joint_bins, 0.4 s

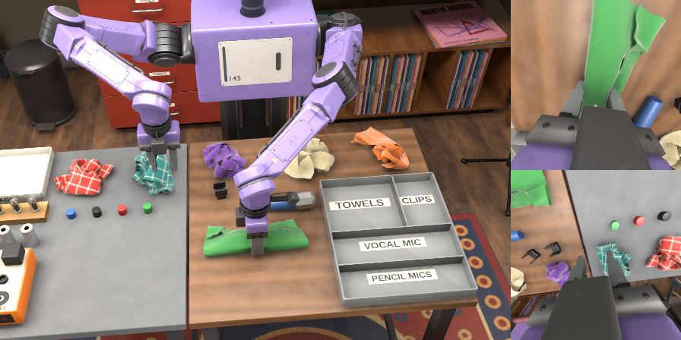R joints 148 55 42 118 -32 -97 76, 421 -249 132, 0 0 -100, 1 -100 0, 39. L joints 102 -9 58 43 -28 -93 -18, 590 -39 20, 0 0 -100, -100 0 0, 43. Torso joints 616. Base. Camera 1461 -80 1177, -69 4 -72, 8 100 -2

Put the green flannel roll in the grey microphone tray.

128 128 128 128 128 128 128 106 143 131 131 130 142 112 135 109 128 128 128 128
